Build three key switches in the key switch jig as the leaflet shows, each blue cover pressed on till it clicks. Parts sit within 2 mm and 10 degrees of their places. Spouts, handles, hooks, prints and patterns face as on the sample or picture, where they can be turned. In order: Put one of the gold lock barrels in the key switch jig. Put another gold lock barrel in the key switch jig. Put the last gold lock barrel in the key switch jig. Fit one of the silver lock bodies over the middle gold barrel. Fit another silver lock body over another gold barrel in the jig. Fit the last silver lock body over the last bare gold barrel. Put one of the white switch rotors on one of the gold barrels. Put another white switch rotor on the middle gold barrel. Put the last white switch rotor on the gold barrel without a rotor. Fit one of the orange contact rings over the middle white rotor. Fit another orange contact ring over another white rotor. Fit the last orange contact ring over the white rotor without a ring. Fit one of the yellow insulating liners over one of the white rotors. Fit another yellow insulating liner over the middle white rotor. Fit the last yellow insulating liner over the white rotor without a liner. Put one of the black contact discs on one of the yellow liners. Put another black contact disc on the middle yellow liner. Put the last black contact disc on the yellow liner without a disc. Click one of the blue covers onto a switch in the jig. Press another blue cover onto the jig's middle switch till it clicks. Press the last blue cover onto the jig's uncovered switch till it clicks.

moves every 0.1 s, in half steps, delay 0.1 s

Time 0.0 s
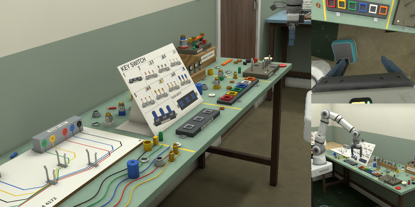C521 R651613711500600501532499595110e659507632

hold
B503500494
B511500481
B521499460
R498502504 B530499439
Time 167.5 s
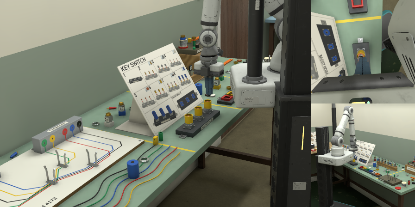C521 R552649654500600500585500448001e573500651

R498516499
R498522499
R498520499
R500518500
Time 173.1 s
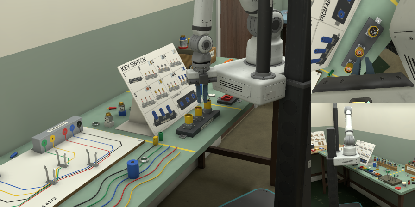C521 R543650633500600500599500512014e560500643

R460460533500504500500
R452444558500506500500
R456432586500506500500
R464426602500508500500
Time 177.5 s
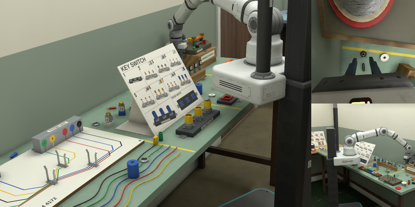C521 R525666824500600500595500468037e563557755

R500528500
R501518498
hold
hold
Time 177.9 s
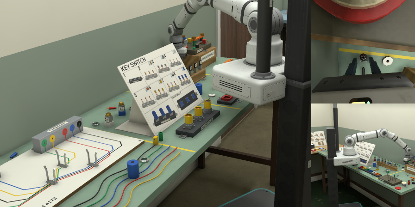C521 R525672824500600500595500468037e563562756

hold
R500500500500500500483
hold
hold
hold
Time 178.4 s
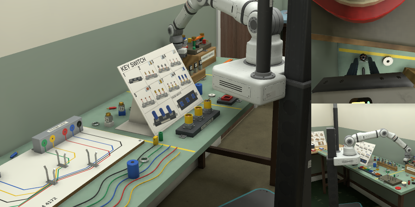C521 R525672824500600500595500468025e563562756

hold
hold
R500498500500500500495
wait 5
R502484501
R500464500
R500430500
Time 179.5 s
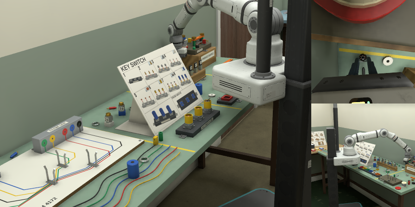C521 R525671824500600500595500468023e563561756

R500408494
R502402479500496500500
R504414454500490500500
R504424422500484500500
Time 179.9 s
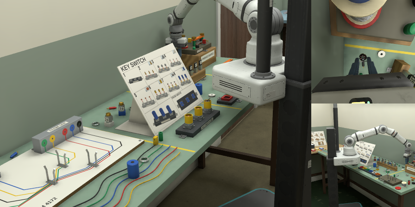C521 R525655822500600500595500469023e565548753

R505428394498478499500
R503430378498476499500
R503430373498474499500
R501430373498474499500
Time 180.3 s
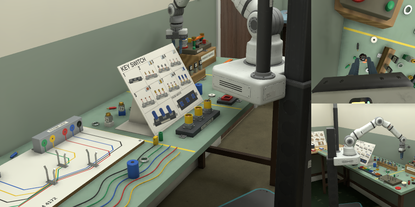C521 R526640803500600500598500482023e566526741

R499430372498474499500
R498430374498474499500
R497430376500474500500
R495430375500474500500
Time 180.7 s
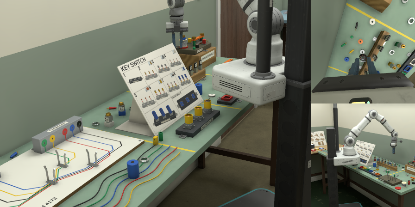C521 R525626778500600500600500500023e570507723

R496430373498474499500
R495430375498474499500
R495432375498474499500
R496432373498474499500
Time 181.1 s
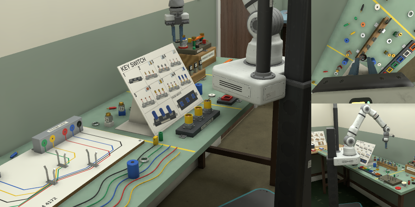C521 R525612753500600501598500518023e577494703

R497436371498474499500
R497454367498474499500
R498476363498472499500
R501496362498472499500
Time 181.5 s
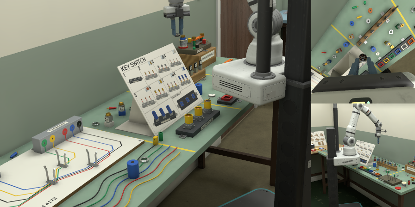C521 R524600727500600501593500535023e587486686

R505508363498472499500
R508532371498474499500
R509556378498474499500
R510576383498476499500
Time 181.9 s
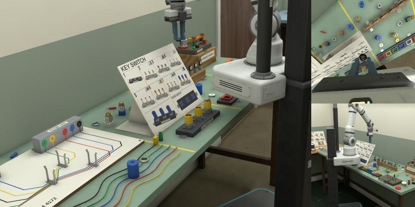C521 R525602700500600501585499553023e593484677

R513582384497476501500
R517584386497476501500
R521584385500476500500
R523586386500476500500
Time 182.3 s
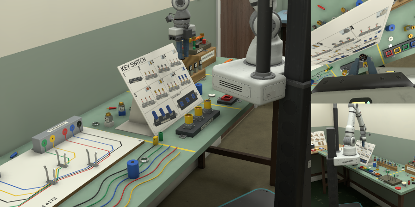C521 R528618676500600500575500566023e585486673

R526586385498476499500
R531584389497476501500
R534582393497478501500
R533574405498480499500
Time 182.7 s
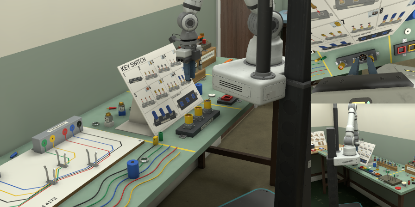C521 R534635654500600501563499578023e570491662

R528562421498482499500
R520544446500488500500
R513528464500492500500
R505514483
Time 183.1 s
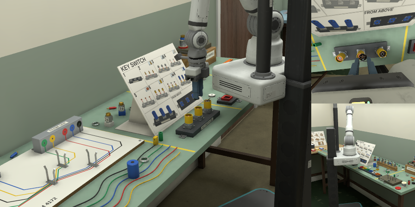C521 R540647638500600501553499585023e561499648

hold
R500500500
hold
hold
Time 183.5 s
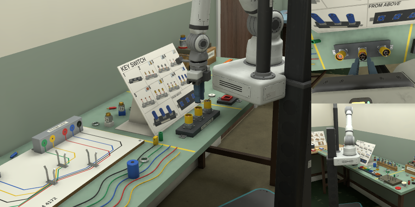C521 R541649636500600501552499586023e560500645

R501508498500498500500
R502518496500496500500
R502524494
R502522496
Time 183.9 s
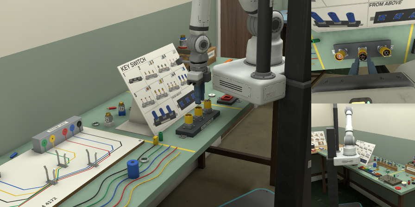C521 R541651635500600501551499586023e558501644

R502520501
R502516501
R500512500
R500508500
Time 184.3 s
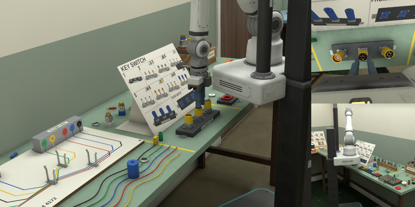C521 R541655635500600501550499586023e555505642

hold
hold
R500500500
hold
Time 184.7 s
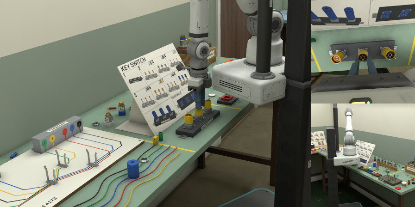C521 R541656635500600501550499586023e554505642

hold
R500500500500500500514
hold
hold
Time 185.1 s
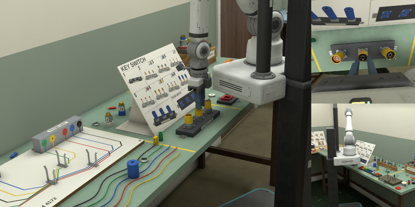C521 R541656635500600501550499586023e554506641

hold
hold
hold
R500498500
R500486500
